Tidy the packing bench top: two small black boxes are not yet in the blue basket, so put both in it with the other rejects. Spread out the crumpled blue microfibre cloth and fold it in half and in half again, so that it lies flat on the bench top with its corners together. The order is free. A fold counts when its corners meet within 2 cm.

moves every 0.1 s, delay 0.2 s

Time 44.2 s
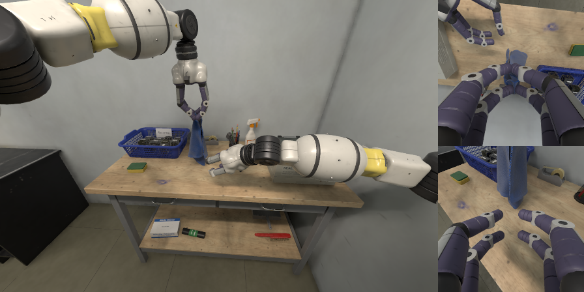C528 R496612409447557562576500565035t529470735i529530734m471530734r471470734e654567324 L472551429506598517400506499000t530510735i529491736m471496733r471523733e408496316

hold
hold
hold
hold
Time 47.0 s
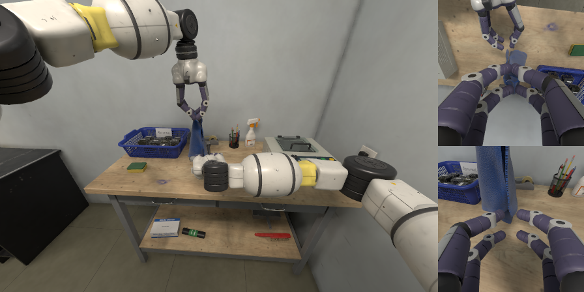C528 R481617420483542589598500518027t529473734i529526734m471526734r471473734e613580339 L472551429506598517400506500000t530510735i529491736m471496733r471523733e409496317

R498507513
R499504509
R499501503
hold
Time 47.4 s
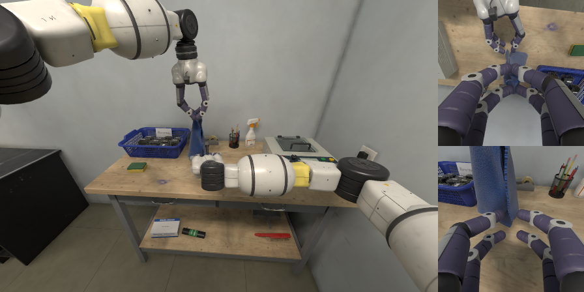C528 R481620426484541590598500518028t529473734i529527734m471527734r471473734e612581339 L472551429506598517400506499000t530510735i529491736m471496733r471523733e408496316

hold
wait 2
Rt500505500i500495500m500495500r500505500
hold
Rt500505500i500495500m500495500r500505500
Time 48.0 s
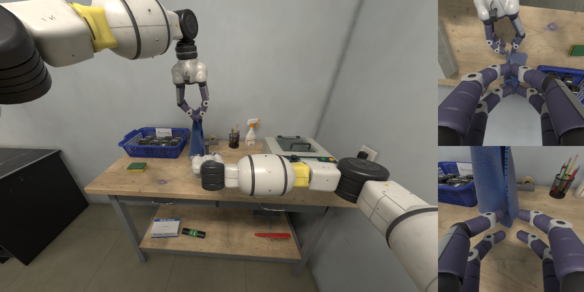C528 R480620426483541590598500518028t529473734i529527734m471526734r471473734e612581339 L472551429506598517400506499000t530510735i529491736m471496733r471523733e408496316

Rt500505500i500495500m500495500r500505500
Rt500505500i500495500m500495500r500505500
Rt500505500i500495500m500495500r500505500
Rt500505500i500495500m500495500r500505500
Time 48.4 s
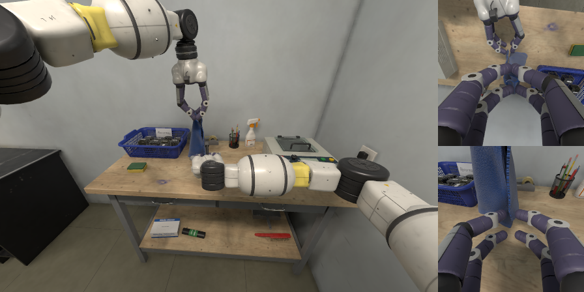C528 R480620426483541590598500518015t529480734i529520735m471520735r471479735e612581339 L472551429506598517400506499000t530510735i529491736m471496733r471523733e408496316

Rt500505500i500495500m500495500r500505500
Rt500505500i500495500m500495500r500505500
Rt500505500i500495500m500495500r500505500
Rt500505500i500494500m500495500r500505500
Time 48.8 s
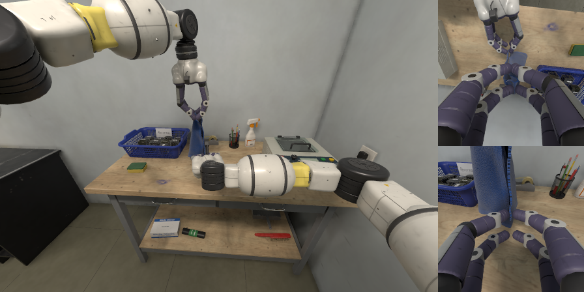C528 R480620426483541590598500518003t529486734i529515735m471514735r471485735e612581339 L472551429506598517400506499000t530510735i529491736m471496733r471523733e408496316

Rt500506499i500493499m500495500r500505500
Rt500502499i500497499m500494500r500506500
Rt500504498i500495498m500497499r500503499
Rt500512495i500483493m500486493r500514493
Rt500521490i500471486m500474486r500526486
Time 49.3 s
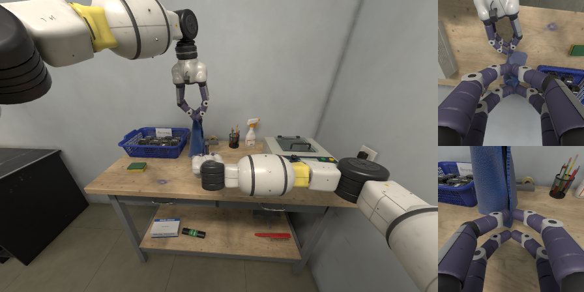C528 R480620426483541590598500518001t529487736i529514736m471511736r471489736e612581339 L472551429506598517400506499000t530510735i529491736m471496733r471523733e408496316

Rt500527486i500462480m500465480r500535480
Rm500466481r500534481
Rt500526487r500534482
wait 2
R506493506499498497500 L497498505502504502500
R514484512498496493500 L493496511503509503500
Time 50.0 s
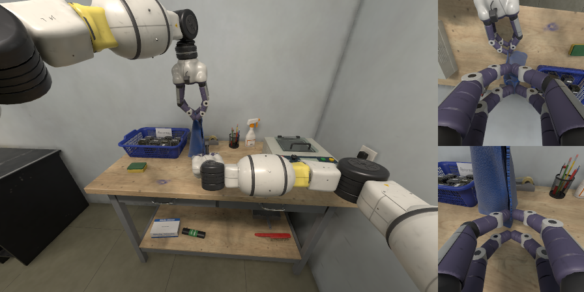C528 R480620426483541590598500518000t529489735i529513736m471509734r471491735e612581339 L472551429506598517400506499000t530510735i529491736m471496733r471523733e408496316

R525473520496493488500 L489494519505516505500
R531466525495489485500 L485494525508521508500
R535460528494487484500 L483493528509523509500
R538457530494486482500 L482492529509524511500
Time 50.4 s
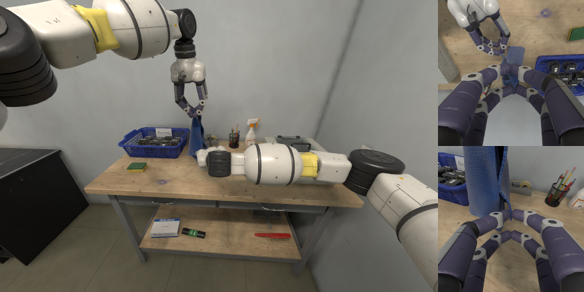C528 R489611433482547586595485528000t530489735i529513736m471509734r471490735e620569338 L468549437503597523402498522000t530510735i529491736m471496733r471523733e410498318

R536457531493485483500 L483493530509524512500
R535457532494485484500 L484495531509524512500
R534457532495485484500 L486497531509524513500
R532459532495484484500 L488499531509523514500
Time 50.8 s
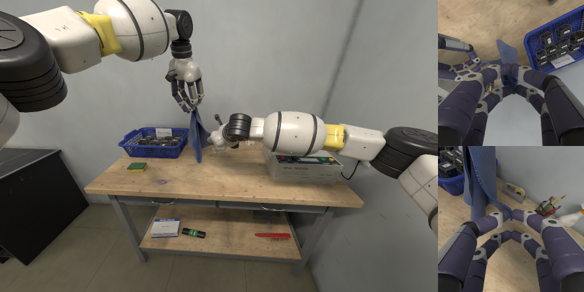C528 R505593446478559577579465550000t530489735i529513736m471509734r471491735e631549333 L460545450499594534419479555000t530510735i529491736m471496733r471523733e412501320

R529460533496484485500e496469494 L490501531509523515500
R527461533497483486500e490472496 L492503531509522515500
R526461534497483487500 L493506531509522515500
R524463533497484488500 L495507530508521516500r500468486
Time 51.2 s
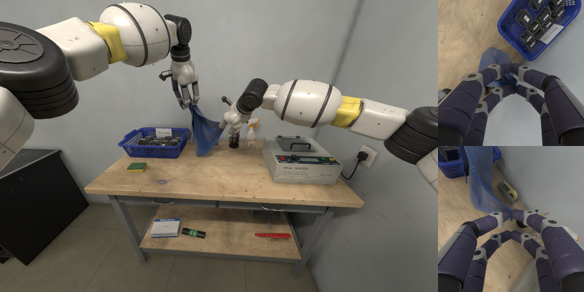C528 R517576460474570567554453570000t530489735i529513736m471509734r471491735e629536330 L455546464494589545449458575000t530510735i529491736m471497732r471523733e415505322

R522465533499484488500 L496507530507519516500
R519470529500486489500 L497507526506516514500
R516474525500488491500 L498506522506515512500
R514476522500490492500 L497504520506513511500
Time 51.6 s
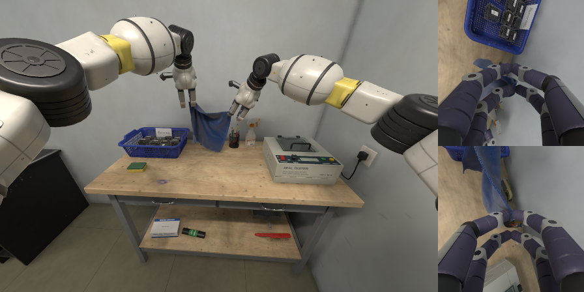C528 R526563471471577556529451582000t530489735i529513736m471509734r471491735e619532332 L453548475490584553479446581000t530510735i529491736m471497732r471523733e417509324

R511482519501493493500 L497505516505510509500
R508488514502496495500 L499503512504507507500
R503495507502499496500 L500501506502503503500
hold
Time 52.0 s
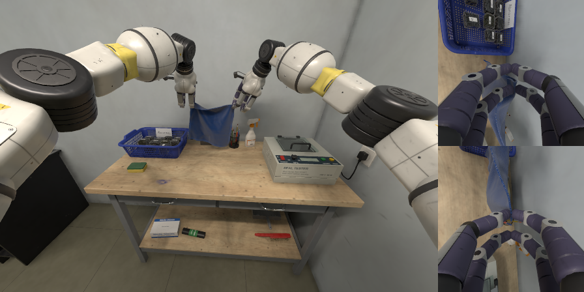C528 R532553480468581549510452587000t530489735i529513736m471509734r471491735e596527335 L452550483488579561504439579000t530510735i529491736m471497732r471523733e419513326

R500500501
hold
R501500500501501500500
hold
